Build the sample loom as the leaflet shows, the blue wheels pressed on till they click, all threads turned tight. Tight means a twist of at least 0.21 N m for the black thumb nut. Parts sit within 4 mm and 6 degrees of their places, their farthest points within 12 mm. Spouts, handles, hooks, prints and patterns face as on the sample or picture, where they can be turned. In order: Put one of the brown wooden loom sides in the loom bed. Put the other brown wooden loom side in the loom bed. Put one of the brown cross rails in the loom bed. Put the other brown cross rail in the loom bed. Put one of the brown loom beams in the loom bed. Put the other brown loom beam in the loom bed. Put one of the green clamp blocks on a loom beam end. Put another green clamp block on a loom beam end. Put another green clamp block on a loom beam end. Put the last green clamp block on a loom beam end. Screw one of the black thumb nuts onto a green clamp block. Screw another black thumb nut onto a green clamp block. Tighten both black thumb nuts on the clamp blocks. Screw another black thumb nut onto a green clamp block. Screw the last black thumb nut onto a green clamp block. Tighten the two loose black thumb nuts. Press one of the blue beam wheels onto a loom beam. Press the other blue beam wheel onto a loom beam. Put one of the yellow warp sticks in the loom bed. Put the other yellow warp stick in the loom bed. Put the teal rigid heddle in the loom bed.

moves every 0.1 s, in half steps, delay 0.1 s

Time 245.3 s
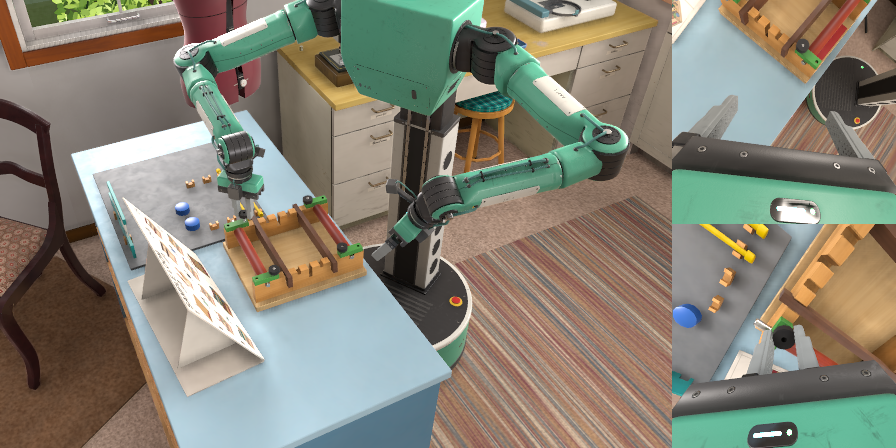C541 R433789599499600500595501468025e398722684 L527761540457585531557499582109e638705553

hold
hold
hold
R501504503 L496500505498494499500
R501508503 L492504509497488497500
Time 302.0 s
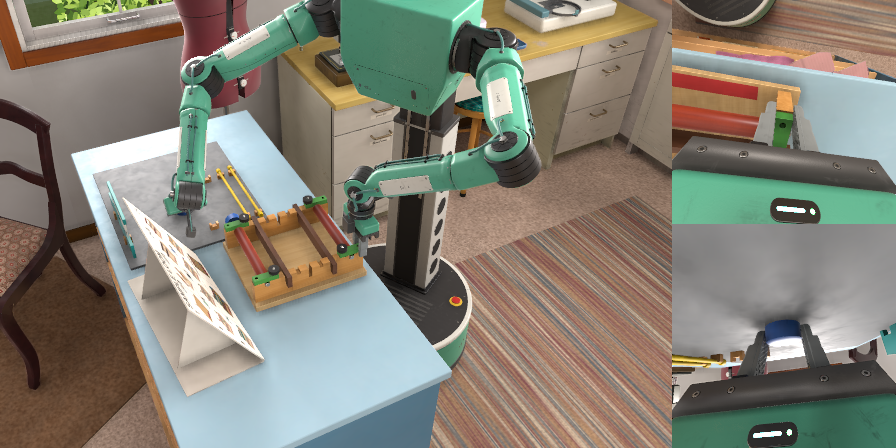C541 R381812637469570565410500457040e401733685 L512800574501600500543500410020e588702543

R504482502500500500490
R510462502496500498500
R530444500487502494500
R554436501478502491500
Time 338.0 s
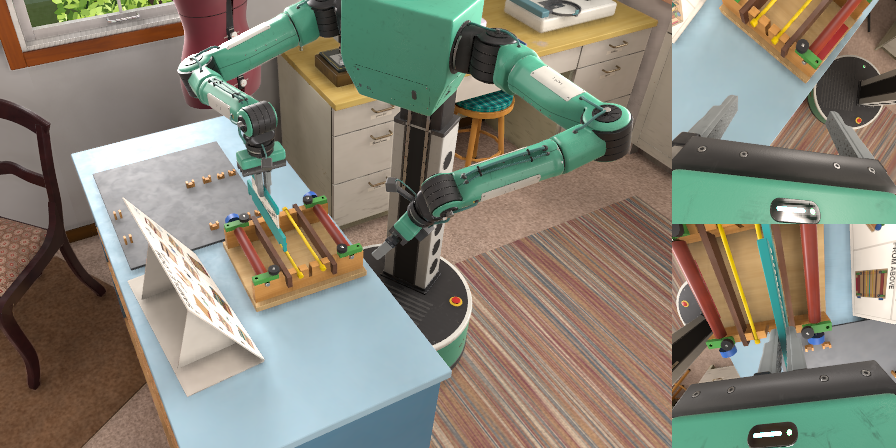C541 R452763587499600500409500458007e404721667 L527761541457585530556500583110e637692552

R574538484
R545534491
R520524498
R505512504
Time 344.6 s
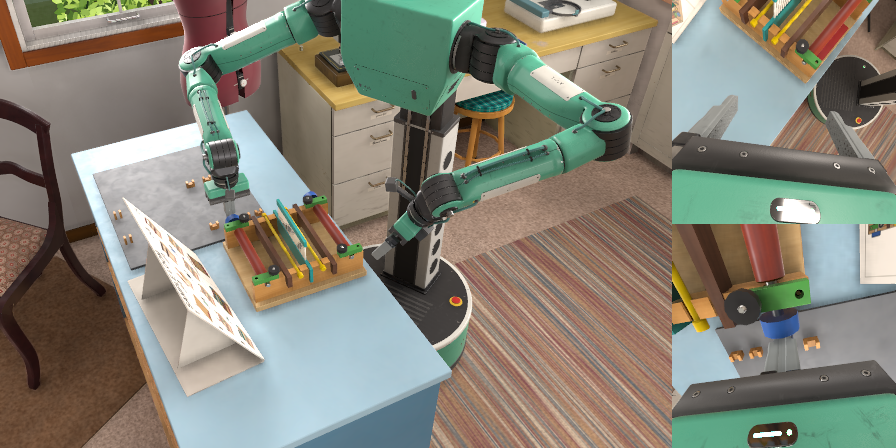C541 R421800608499600500409499458000e398731697 L527761541457585530556500583110e636692552

R513498525
R532498538
R554498541
R573498542
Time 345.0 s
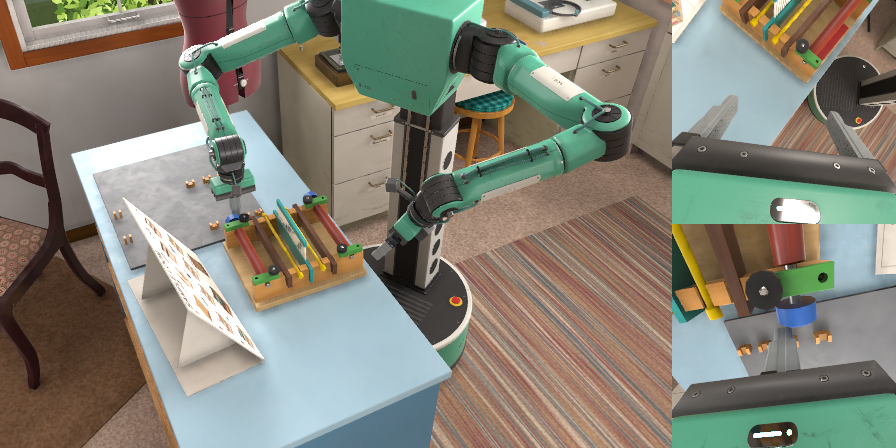C541 R426800614499600500410499457000e398731700 L527761541457585530556500583110e637692552

R586498543
R592500544
R592500544
R594500545
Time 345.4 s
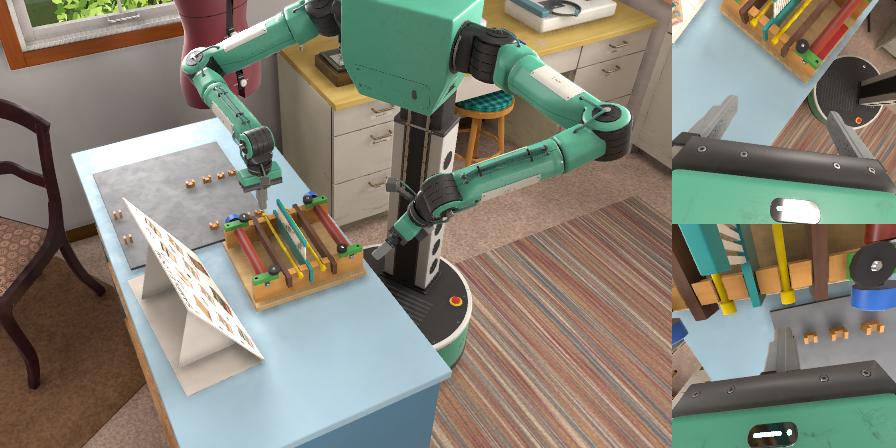C541 R445800622498600500410499457000e399734702 L527761541457585530556500583110e637692552

R592498544e512522483
R589498542
R581498539
R565498530
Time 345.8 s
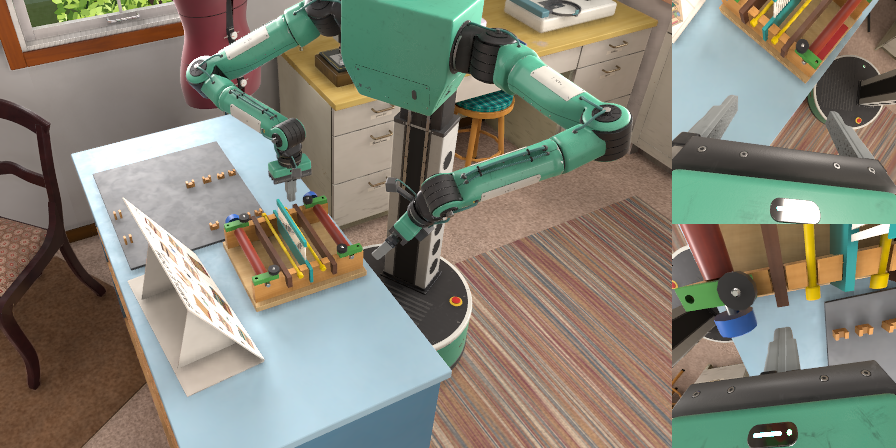C541 R464800631498600500410499457000e401740699 L527761541457585530556500583110e636692552

R546500520
R527500507
R517498496
R510498491
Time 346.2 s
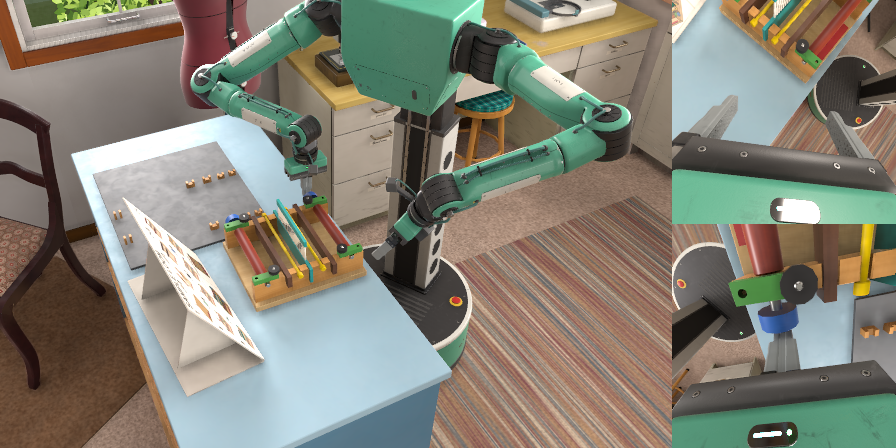C541 R473800634499600500410499457000e405744696 L527761541457585530556500583110e636692552

R507500490
hold
hold
R498486506
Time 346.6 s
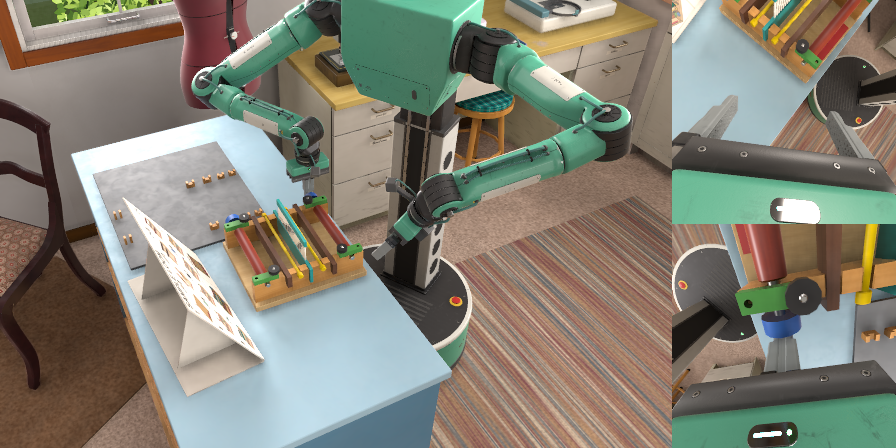C541 R475801632499600500410499457000e406745693 L527761541457585530556500583110e636692552

R495470507
R494444498
R492424483
R488418456
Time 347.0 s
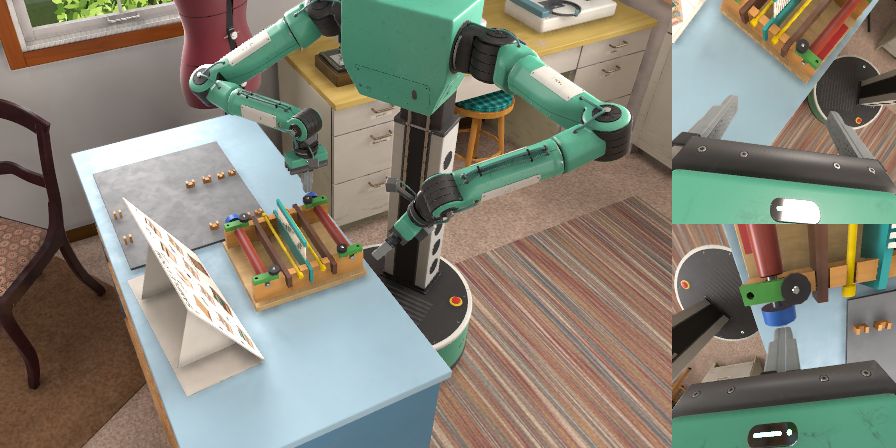C541 R474792632499600500410499457000e404743693 L527761541457585530556500583110e636692552

R483426432501500498500
R480444415e503466438
R477458405
R477470401
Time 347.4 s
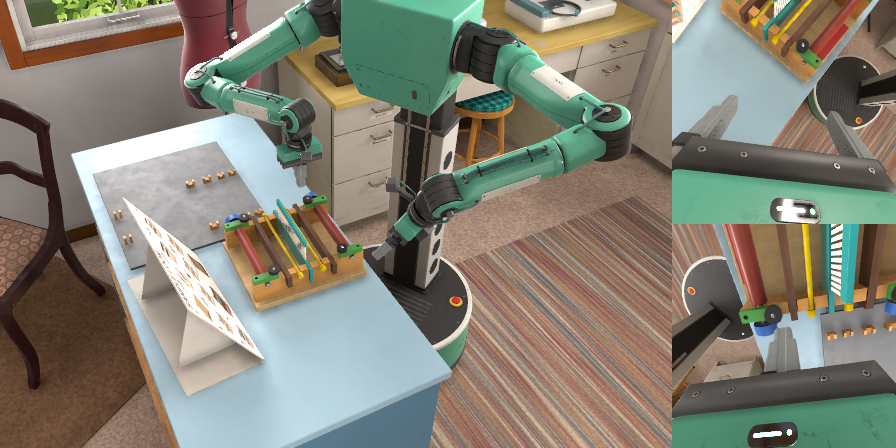C541 R470778616500600501410500457000e404736682 L527761541457585530556500583110e636692552

R475480400
R474488398
R472494397497500501500
R474502398
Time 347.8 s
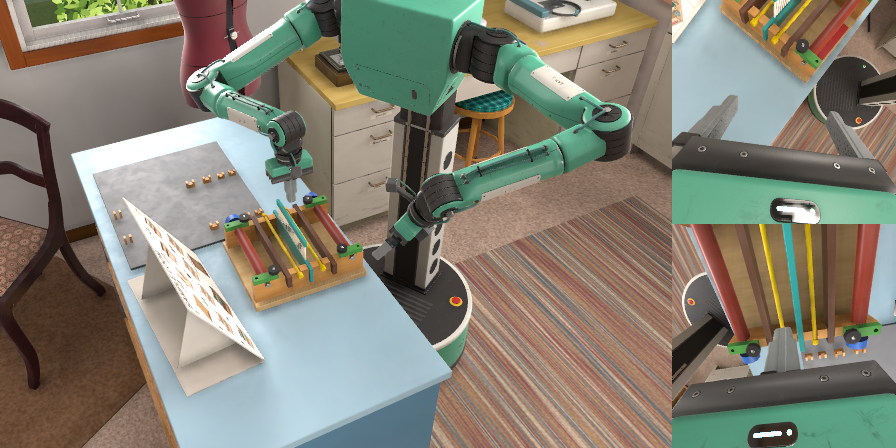C541 R464774593500600501410500457000e408732668 L527761541457585530556500583110e636692552

R473512399
R476530405
R478548414
R483564438e532510466
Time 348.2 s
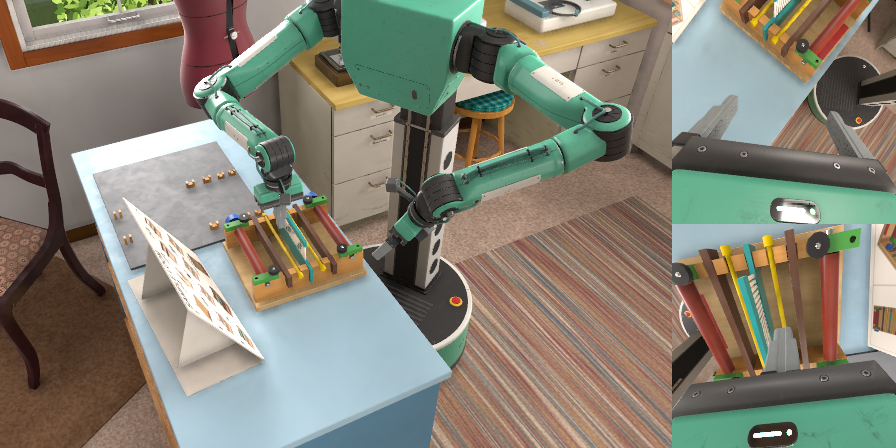C541 R459778572500600501410500457000e415730655 L527761541457585530556500583110e637692552

R489570465
R493554486
R498536499
R498522504
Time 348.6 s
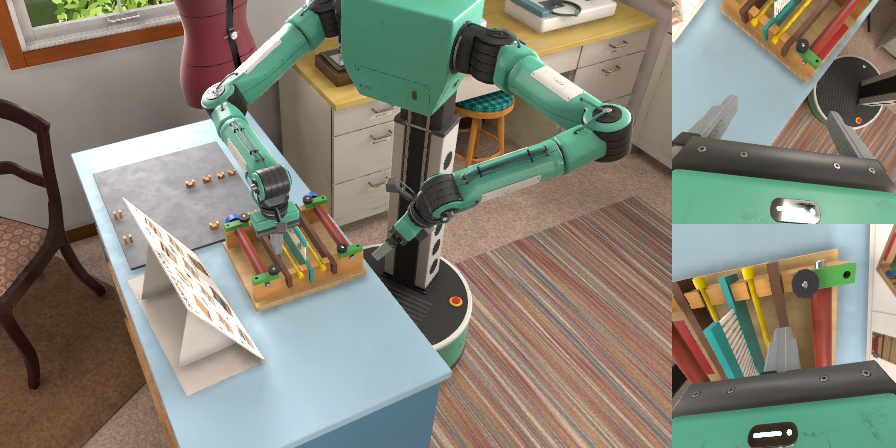C541 R457791564500600501410500457000e421733650 L527761541457585530556500583110e637692552

R500520504
R499518502
R499520502
R498518504
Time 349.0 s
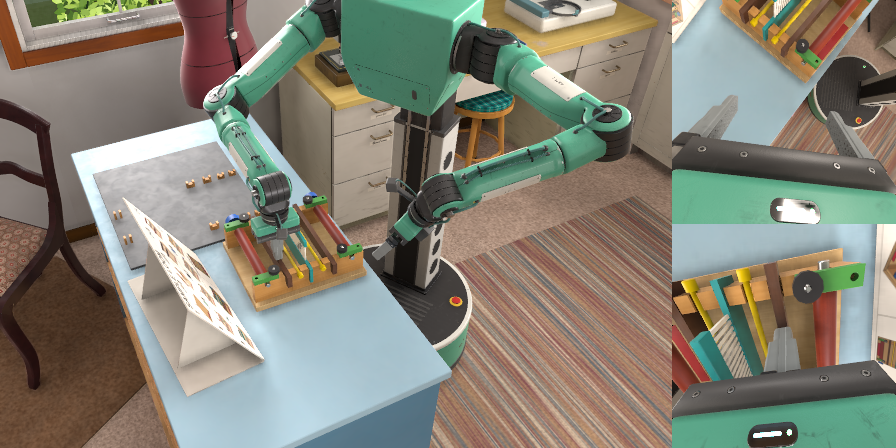C541 R457795564499600500410500457000e422735650 L527761541457585530556500583110e637692552

R500516504
hold
hold
hold
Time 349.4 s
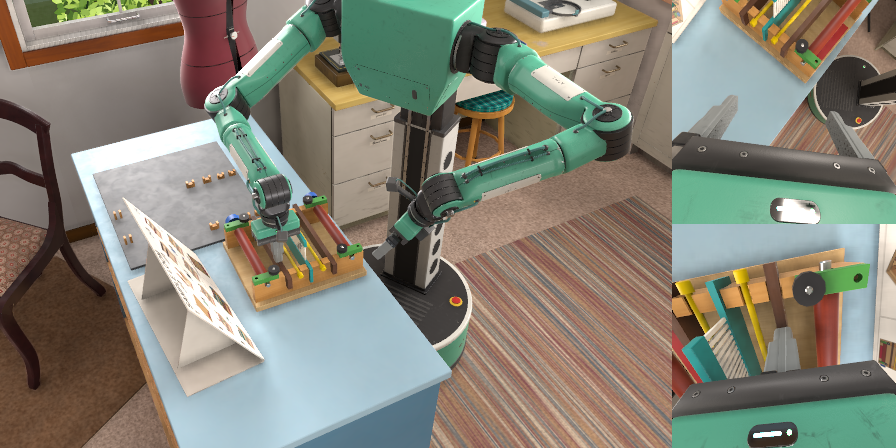C541 R457797564499600500410499457000e422736650 L527761541457585529556500583110e637692552

R500494504
R500476504
R499442502
R497418507
R492418529
